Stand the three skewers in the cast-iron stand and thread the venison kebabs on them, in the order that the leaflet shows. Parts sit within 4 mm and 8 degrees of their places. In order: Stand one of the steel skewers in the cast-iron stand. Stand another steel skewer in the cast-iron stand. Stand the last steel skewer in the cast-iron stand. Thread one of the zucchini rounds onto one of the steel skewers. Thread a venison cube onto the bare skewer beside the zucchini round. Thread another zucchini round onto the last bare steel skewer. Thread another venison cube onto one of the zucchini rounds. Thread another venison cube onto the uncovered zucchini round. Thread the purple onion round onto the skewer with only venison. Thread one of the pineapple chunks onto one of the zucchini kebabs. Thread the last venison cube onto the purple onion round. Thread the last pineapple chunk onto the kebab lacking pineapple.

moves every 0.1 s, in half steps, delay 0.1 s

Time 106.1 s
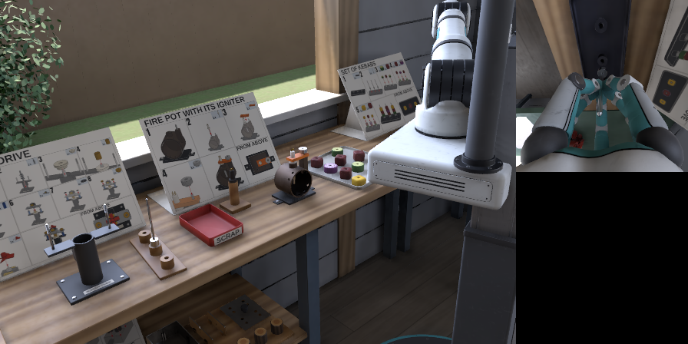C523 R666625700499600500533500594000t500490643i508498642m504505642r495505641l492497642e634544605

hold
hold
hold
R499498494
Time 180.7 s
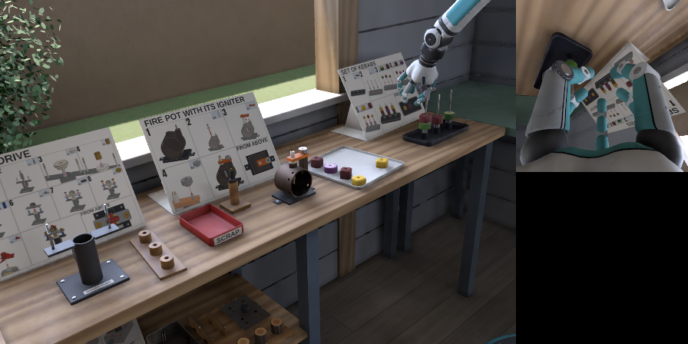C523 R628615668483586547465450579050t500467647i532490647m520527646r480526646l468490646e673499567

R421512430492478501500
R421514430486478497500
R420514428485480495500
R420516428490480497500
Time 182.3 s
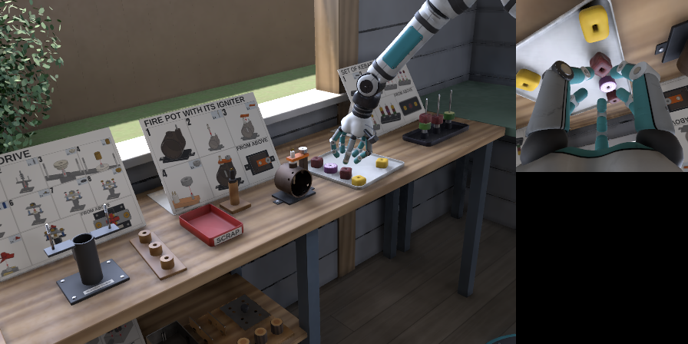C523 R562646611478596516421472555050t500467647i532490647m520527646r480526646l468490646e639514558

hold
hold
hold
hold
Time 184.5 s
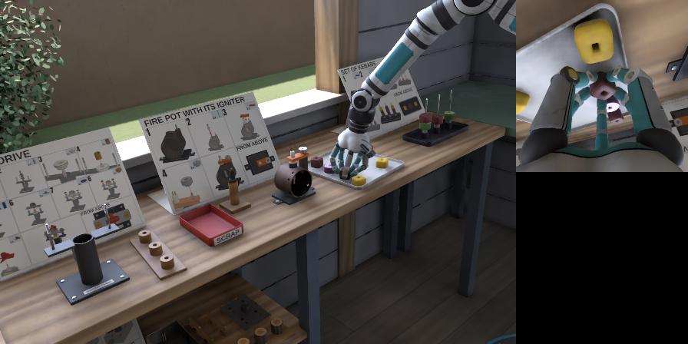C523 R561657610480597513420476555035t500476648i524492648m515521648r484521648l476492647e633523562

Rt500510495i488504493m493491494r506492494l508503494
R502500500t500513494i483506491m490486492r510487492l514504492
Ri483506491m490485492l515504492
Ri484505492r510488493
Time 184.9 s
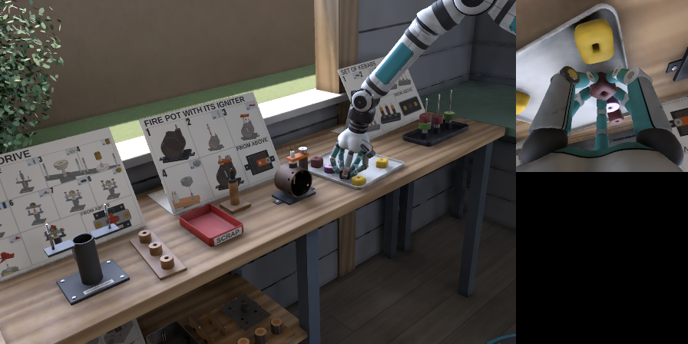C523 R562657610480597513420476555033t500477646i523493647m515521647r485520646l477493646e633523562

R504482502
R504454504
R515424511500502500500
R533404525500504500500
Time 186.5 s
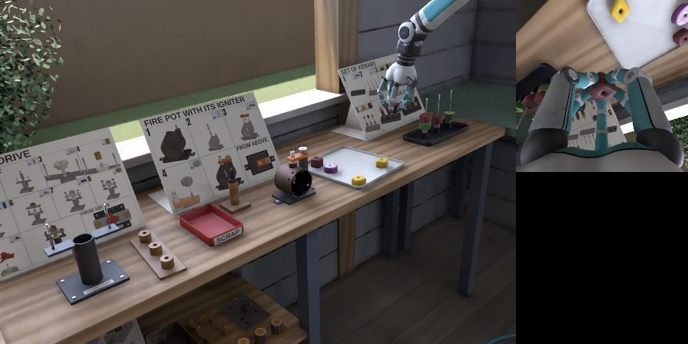C523 R611616652485597516435478572032t500477646i522493647m514520646r486519646l478493646e666502567

R594478577500512500500
R594478577500512500500m492485492r510490494
R592480575500512498500
R592484575500512498500
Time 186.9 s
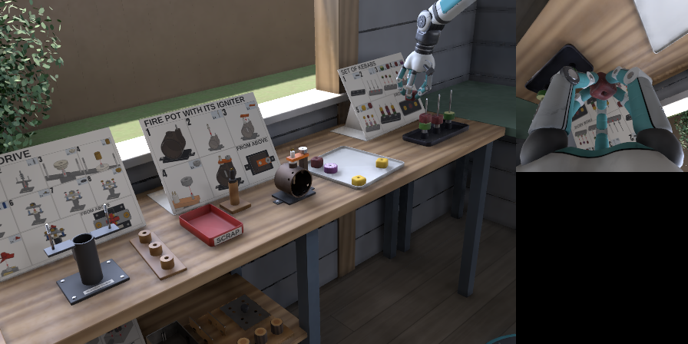C523 R632611670486598517442478578032t500477646i522493647m515520646r486519646l478493646e673504574

R592484577502510500500
R594486577502510500500
R594488575500510500500
R594490575500510500500
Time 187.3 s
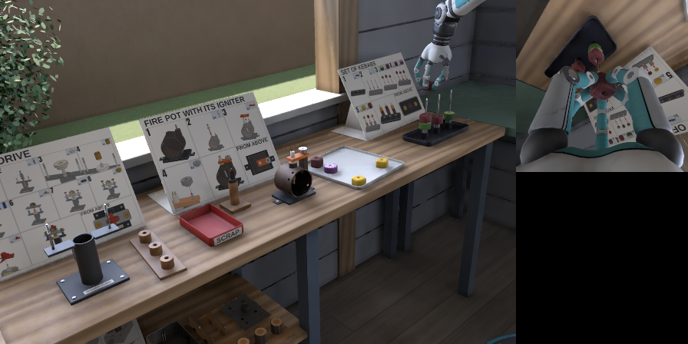C523 R653608687488598518448479583031t500477646i523492647m515520646r486519646l478493646e681510583

R592492577500510498500
R592496575502508498500
R581502564502508500500
R563504550
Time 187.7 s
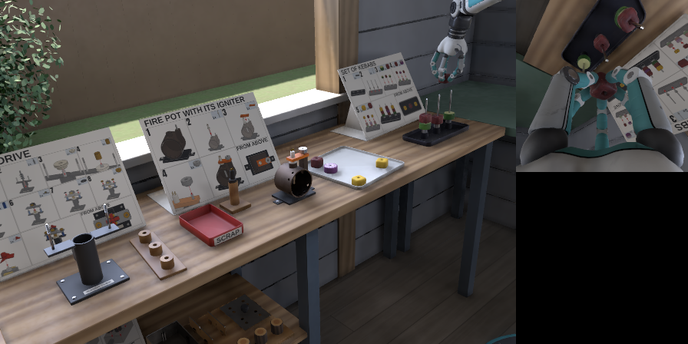C523 R673607704490598518454480586031t500477646i523492647m515520646r486519646l478493646e688523594

R539502530502504500500i484507492r509490494l514501493
R517500510
hold
hold
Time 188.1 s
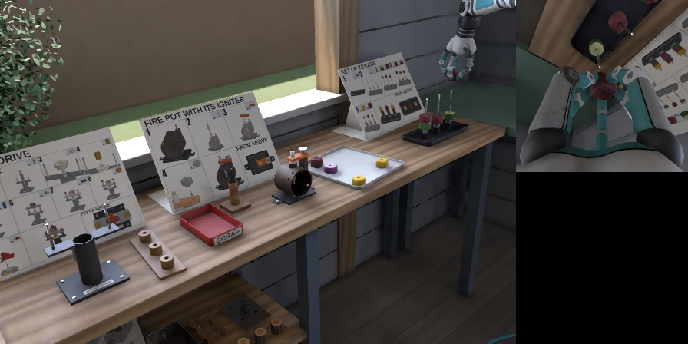C523 R683608712490598518457479588031t500477646i523492647m515520646r486519646l478493646e692533599

hold
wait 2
R499496494
hold
hold
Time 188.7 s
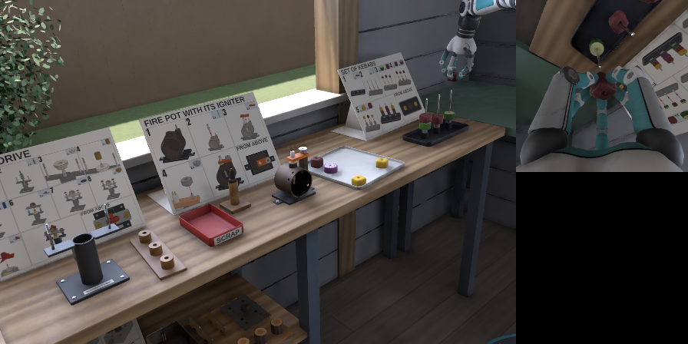C523 R683608712490598518457479588031t500477646i523493647m515520646r486519646l478493646e692532599

hold
R498528498i484507491r508491495l513501494
R496552500
R498546498
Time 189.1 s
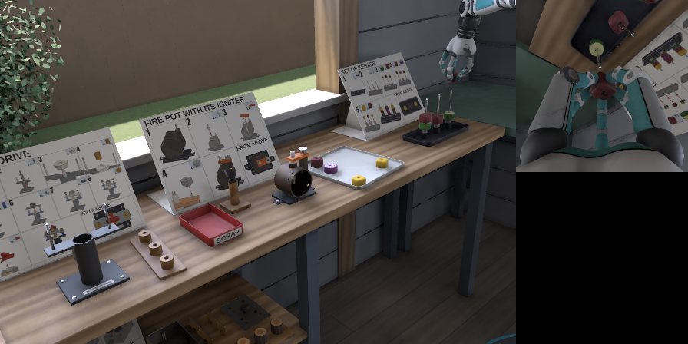C523 R683610712490598519457479588031t500477646i523493647m515520646r486519646l478493646e692533599

R500520498
R500512496
R500516496
R500540496
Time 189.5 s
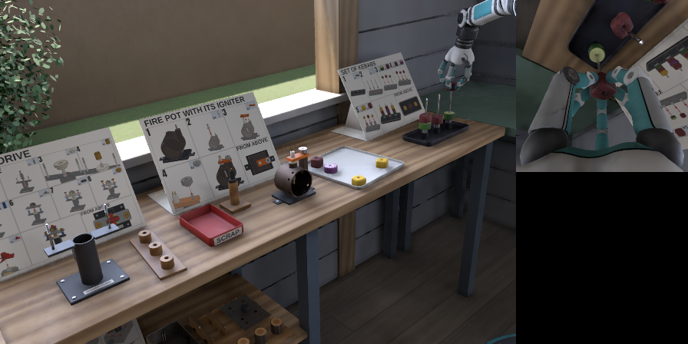C523 R682618712490598518457479588032t500477646i523493647m515520646r486519646l478493646e692536601

R502564498
R502576498
R502572498
R500552496
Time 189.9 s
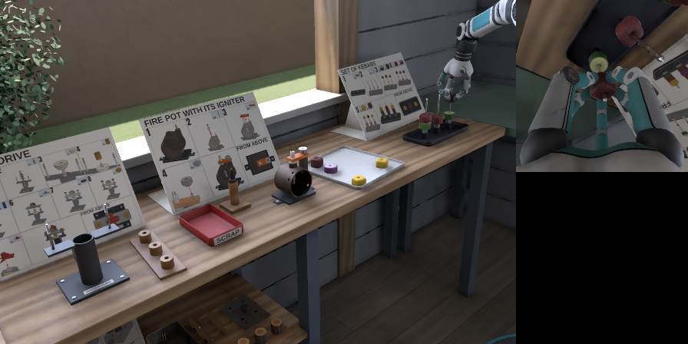C523 R682631712490598518457479588032t500477646i523493647m515520646r486519646l478493646e692541603

R500530496t500508496i487505494m493488494r506493496l510501496
R500512496t500503499i496502498m498496498r502498499l503500499
R502506498t500499500i501500500m500501500r500501500l499500500
R502502498
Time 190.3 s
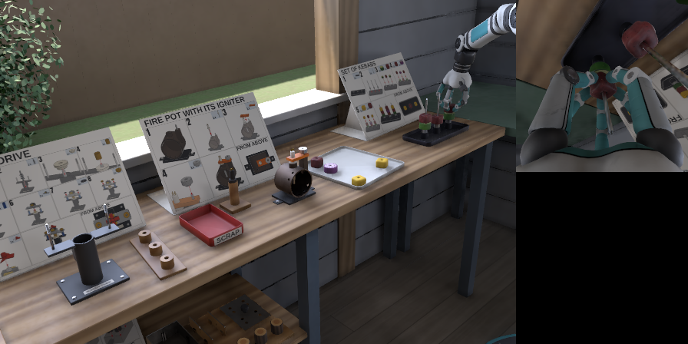C523 R682640712490598518457479588032t500477647i523492647m515520646r485519646l478493646e692545604

Rm500501500r500501500
Rt500499500i500500499m501500500l499499500
Rt500497499i502499499m502502499r499502499l497499499
Rt500492499i507498499m504505499r496506499l493497499
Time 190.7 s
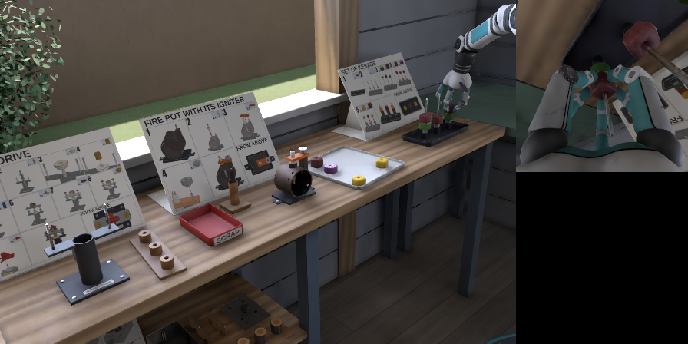C523 R682640712490598519457479588037t500475647i525492647m516522647r484521647l476493646e692545604

Rt500492500i509497500m504506500r495508500l493497500
Ri506498500m503504500r497505500
Rt500500501i499500500m500500501r500501501l499500501
Rt500505500i494502500m497496500r503496501l504501501
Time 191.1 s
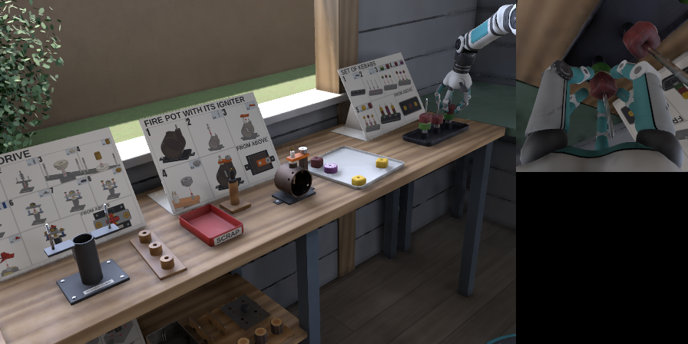C523 R682640712490598518457479588051t500467646i533489646m520527646r480527646l469490646e692545604

Rt500509500i490503500m494493500r505493500l508503500
Rt500510500i489504500m493491500r506491500l510503500
Rt500510500i490503500m493491500r507490500l511503500
Rt500502499i497501498m498497498r502497498l503501498
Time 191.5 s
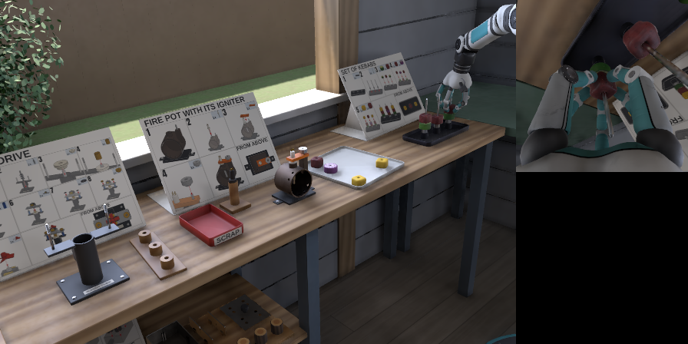C523 R682640712490598519457479588035t500476647i524492647m515521647r484521647l476492647e692545604

Rt500505496i491503494m495492494r506493494l508503495
Rt500507494i488504492m493489492r508491492l511504492
Rt500506497i491503495m495492495r506494496l508503496
R500496496500508500500m495493496r505495497l507502497
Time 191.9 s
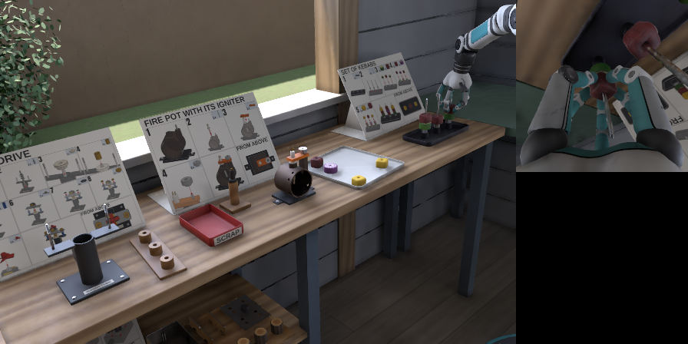C523 R682640712490598518457479588032t500476646i523492646m515520646r486519645l478493645e692546604

R500496496500516500500
R500498498500512500500i492504496r504495497
R500498498t500505498i493503497m496494497r504496498l506501497
R500498496500502500500t500502499i497501499m498497499r502498499l503501499
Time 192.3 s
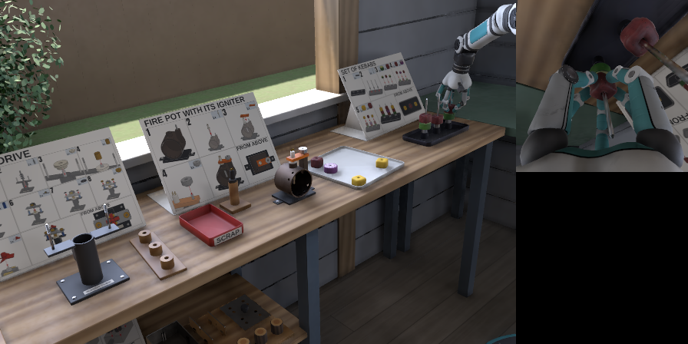C523 R682640712492598519464479591033t500476646i523492646m515520646r486520645l477493646e691545604

Rt500499500i500499500m501500500r501500500l499500500
Ri501500500r500501500
Rt500499500i501500500m500501500r500501500
Rt500499500m500501500r499501500l499500500
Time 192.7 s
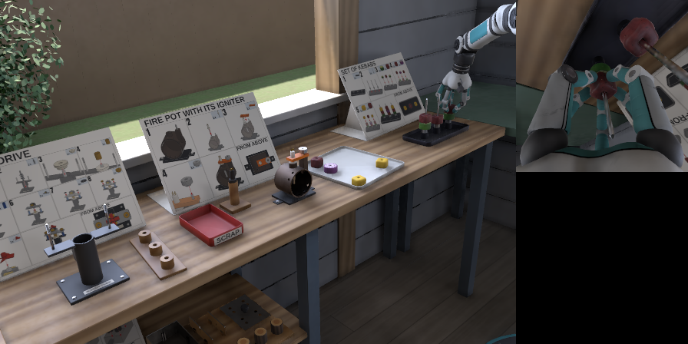C523 R682640712492598519464480591036t500475646i525491646m516521646r485521646l476493646e691545604

Rt500498500i502499500m501502500r499502500l498499500
Rt500494500i506498500m504505500r496505500l493497500
Rt500493500i507498500r496506500
Ri505499500r497504500
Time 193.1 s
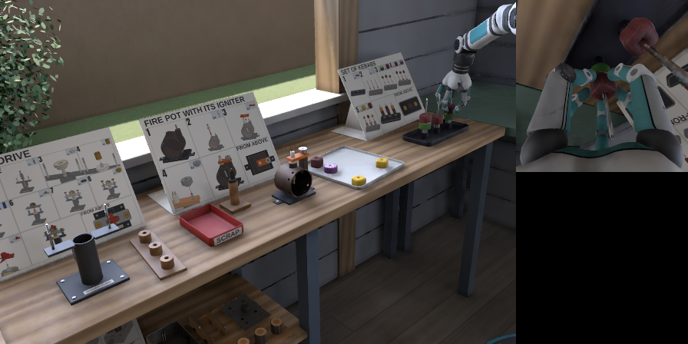C523 R682640712492598519464480591043t500471646i528490646m518524646r483524646l472491646e691545604

Ri502500500
Rm500501500
hold
R500496498
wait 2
R502468498t500499500i501500500m501501500r499501500l498499500
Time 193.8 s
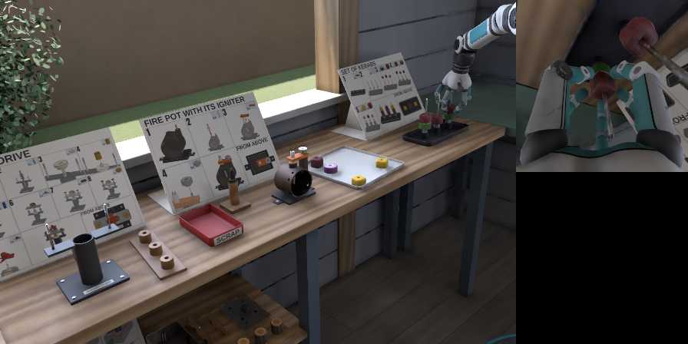C523 R682640712492598519464480591050t500467646i532490646m519527647r481527646l469490646e691545604

R502432498
R500400496
R495390492502500500500
R474406479510498501500
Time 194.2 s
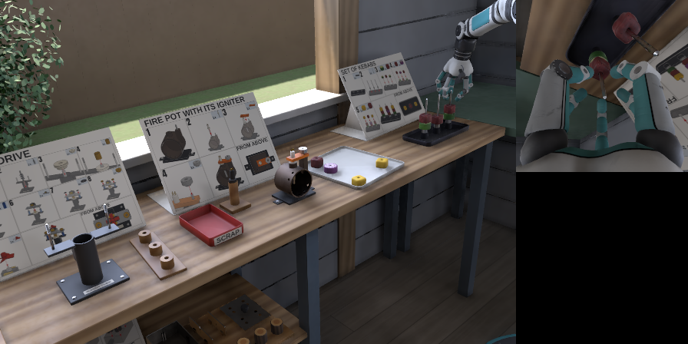C523 R682625712492598519464479591052t500466646i532490647m520528647r480528646l467489646e691539602

R452432463516496500500
R439450452520496500500
R426470445524496504500
R415488438527494505500
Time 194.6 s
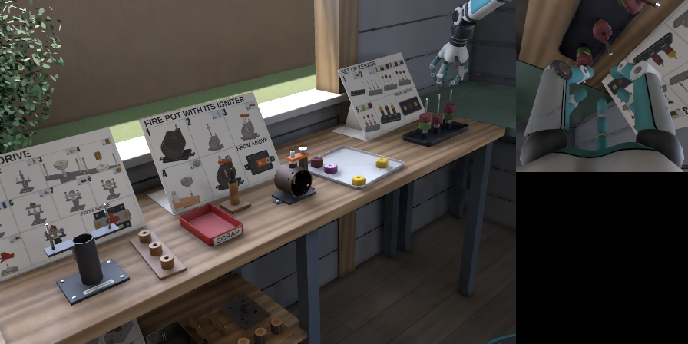C523 R671611705491594532462467586053t500466646i532490647m520528647r480528646l467489646e688519591

R407498431529494505500
R402502427529494507500
R400506426523492510500
R400508428517490508500
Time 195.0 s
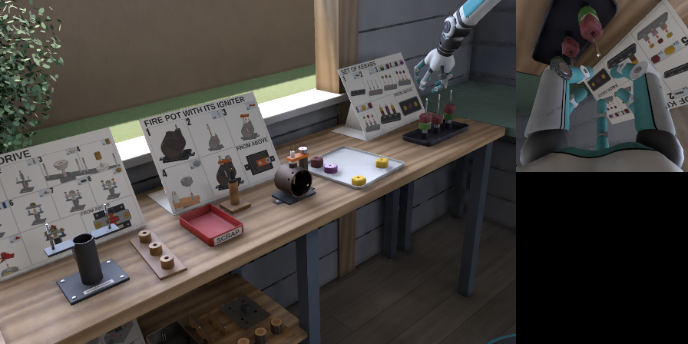C523 R649611690484585551461447575053t500466646i533490647m520528647r480528646l467489646e681504576

R401512432503490506500
R401514432490490503500
R401516432486490501500
R401518432488490501500
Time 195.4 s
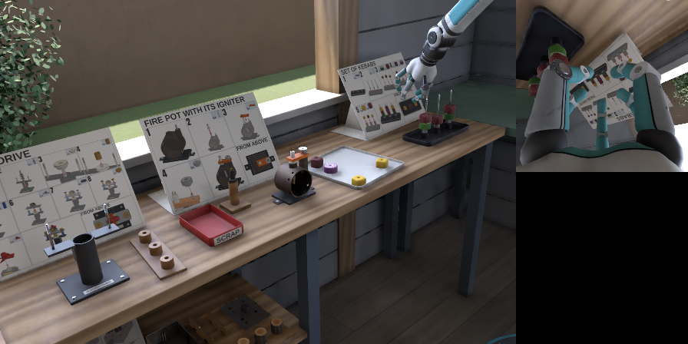C523 R627614675478584550457446572053t500466646i533490647m520528647r480528646l467489646e674500569

R401520432490490501500
R401522432490490503500
R401524434494490505500
R403526433497488508500
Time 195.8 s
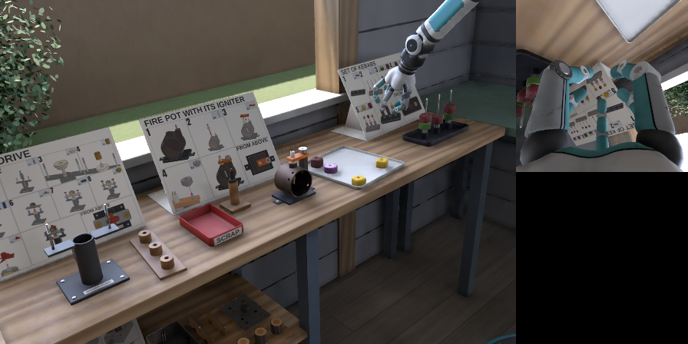C523 R604619660474587542452450573053t500466646i533490647m520528647r480528646l467489646e665501567

R405530431499488510500
R405532433499490508500
R405536435492490503500
R405540437488490497500
